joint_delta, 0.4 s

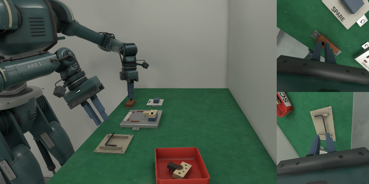R joints 32 57 -58 134 28 -83 -23, 392 -210 77, 50 0 -86, -86 0 -50, 18. L joints 52 54 -72 114 -115 87 85, 387 225 40, 0 0 -100, 47 -88 0, 12. Torso joints 417. Base. Camera 654 -930 336, -19 95 -23, 98 19 -4

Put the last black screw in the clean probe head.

L491495495492489490499500
